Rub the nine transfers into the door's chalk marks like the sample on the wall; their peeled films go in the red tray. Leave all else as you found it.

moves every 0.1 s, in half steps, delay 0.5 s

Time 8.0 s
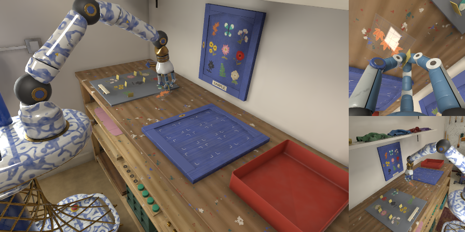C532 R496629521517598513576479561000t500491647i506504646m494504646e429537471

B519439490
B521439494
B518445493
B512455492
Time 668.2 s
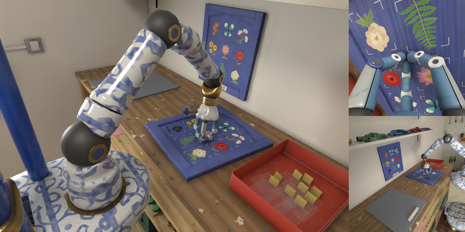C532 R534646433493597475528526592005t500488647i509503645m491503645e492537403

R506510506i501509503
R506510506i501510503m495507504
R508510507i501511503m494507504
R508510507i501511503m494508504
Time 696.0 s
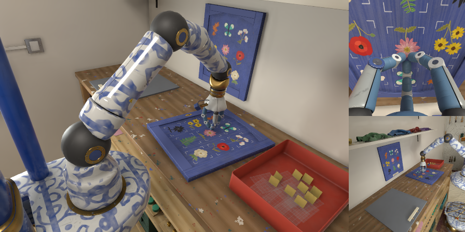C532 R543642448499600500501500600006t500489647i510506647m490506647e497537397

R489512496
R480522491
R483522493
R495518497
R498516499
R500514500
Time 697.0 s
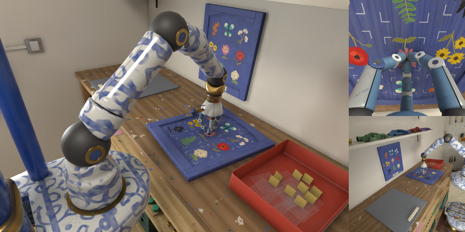C532 R541646447500600500501500600006t500489647i510506647m490506647e497537398

Rt500499501
hold
Rt500498501
Ri501500500
hold
Ri501501501
R500516500t500498502
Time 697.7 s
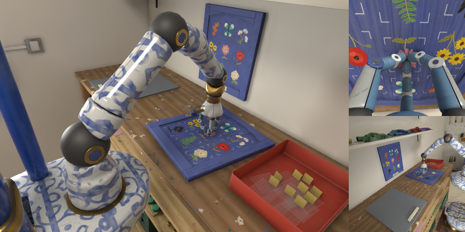C532 R541646447500600500501500600006t500489646i510506646m490506646e497537398

R500512500t500501500i498499499m503498499
R500508500t500505498i493496496m507496496
R500502500t500507496i490494494m510494494
R499494502t500498501i502501501m497502501
R502488501
R514484503i503502502m497502502
R524484506
R519492503
hold
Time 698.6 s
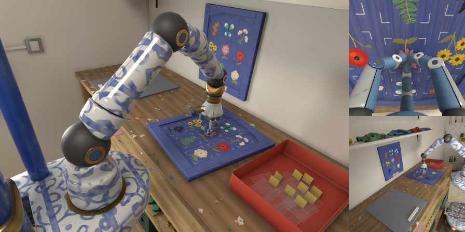C532 R541646447500600500501500600000t500492645i506503644m494503644e497537398

hold
hold
R491502534496484498500
R481504565493468496500
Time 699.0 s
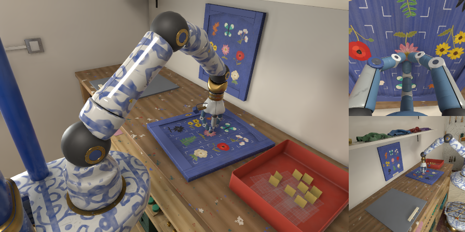C532 R544642448499600500501500600007t500489646i510505646m490506646e498538397

R474508581490462497500
R477506579492462498500
R477504579492462498500
R476506578493462496500
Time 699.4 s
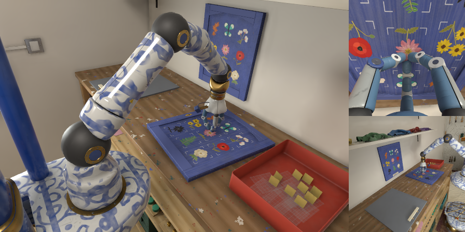C532 R544642450500600500497500600007t500489646i510505646m490506646e498539399

R478510570493464496500
R482512558495470497500
R489516537496484498500
R495516518498494499500
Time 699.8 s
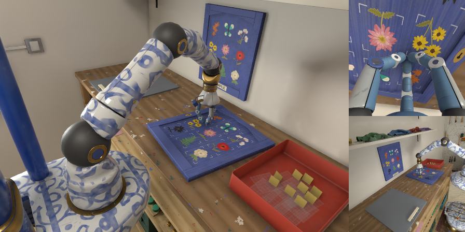C532 R539642467502600493470507595007t500489646i510505646m490506646e497547409

R497512505
R494506506
R493504505
R493502505
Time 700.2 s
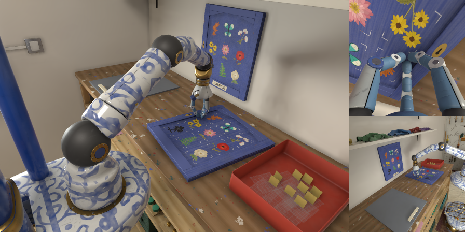C532 R535644479506599489451512587007t500489646i510505646m490506646e495557418

R494502503
R494502503m500502501
Ri501502501
Rm500503501
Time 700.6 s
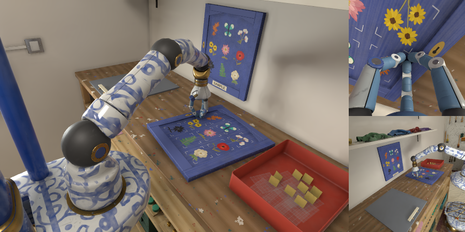C532 R534646480506599489451513586006t500489646i509505646m490505646e494558419

R499504502i502503501m500504500
Rm500504500
Ri502504501m500504501
Rm499504501
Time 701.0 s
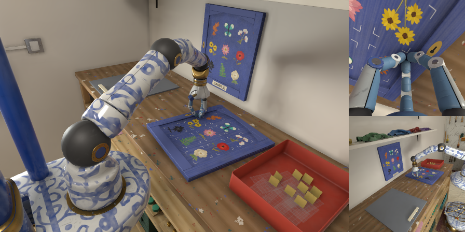C532 R533645481506599489451513586005t500489646i509504646m490504646e494558419

R498502499i501504502m499504502
R500496496
R504486493m499504501
R508470490i501502501
R506462489i500499499m500499499
R504474493i500498499m500497499
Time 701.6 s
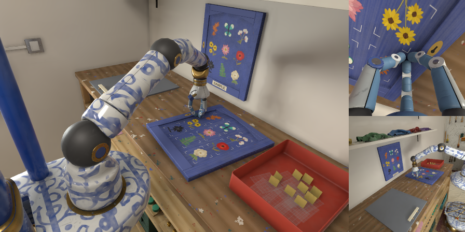C532 R533645481506599489451513586006t500489646i510505646m491505646e494558419

Ri499498499
hold
hold
R496460495t500497500i503501500m498501500
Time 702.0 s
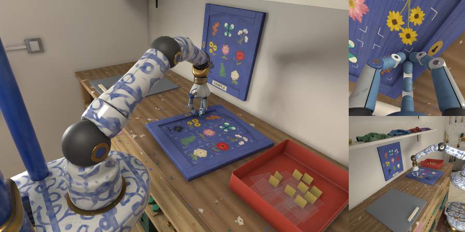C532 R534641479506599489451512586010t500488646i511508648m490509647e494554417

R490420490502502501500t500491500i508504500m493504500
R473408474504508502500t500486500i512507500m488507500
R459420459505512503500t500483500i515508500m485509500
R445430447507516504500t500482500i516509500m483509500
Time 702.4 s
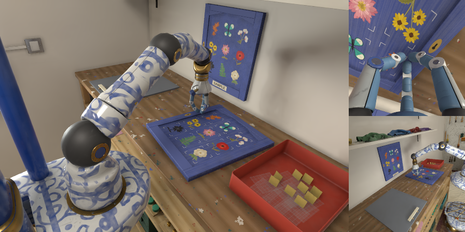C532 R534639479506599489451512586008t500488646i510506647m490506646e494554417

R439436441507518504500t500482500i517510500m483510500
R437440440507518504500
R437440440506518506500
R438440439506518506500
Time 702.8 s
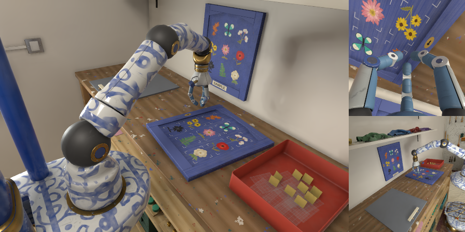C532 R529622474505600492455510589032t500475647i520512647m480512646e489541410

R440446442504516505500
R461466463503510504500
hold
hold
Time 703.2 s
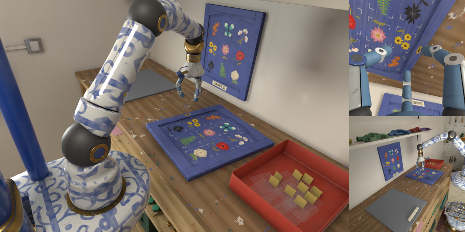C532 R517608462502600498467503594068t500458647i536521647m464521646e479525394

hold
hold
hold
hold
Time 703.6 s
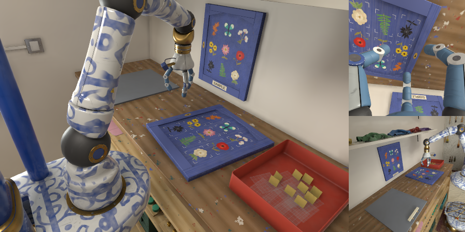C532 R508600454500600501474499597070t500457647i537522647m463522646e471518385

hold
hold
hold
hold
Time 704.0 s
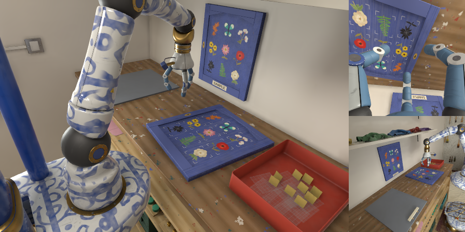C532 R508601455500600500474500597070t500457647i537522647m463522646e472518385

hold
hold
hold
hold
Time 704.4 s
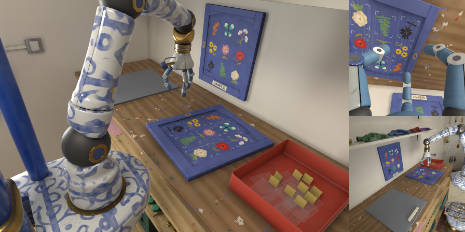C532 R508601455500600500474500597070t500457647i537522647m463522646e472518385

hold
hold
hold
hold
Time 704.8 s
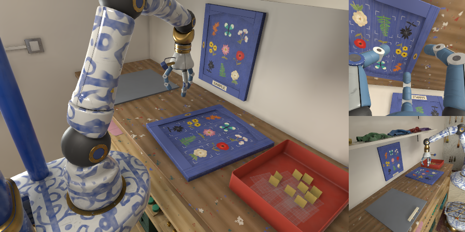C532 R508601455500600500474500597070t500457647i537522647m463522646e472518385

done
